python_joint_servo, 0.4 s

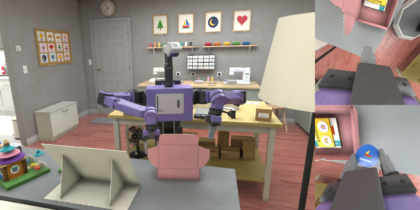R joints 106 41 70 110 -66 -87 88, 501 -124 890, 19 1 -98, 10 -99 1, 56. L joints 100 43 92 85 -41 -112 -11, 569 191 999, 3 -16 -99, -100 1 -3, 0. Torso joints 691. Base. Camera 1699 -87 1465, -97 0 -25, 1 100 -2
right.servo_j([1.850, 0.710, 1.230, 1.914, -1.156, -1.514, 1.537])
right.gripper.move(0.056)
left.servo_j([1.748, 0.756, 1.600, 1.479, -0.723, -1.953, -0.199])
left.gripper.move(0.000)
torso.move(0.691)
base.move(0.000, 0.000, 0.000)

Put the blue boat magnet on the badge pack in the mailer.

right.servo_j([1.767, 0.318, 1.291, 1.526, -1.103, -1.514, 1.546])
right.gripper.move(0.047)
left.servo_j([1.747, 0.757, 1.601, 1.479, -0.722, -1.953, -0.200])
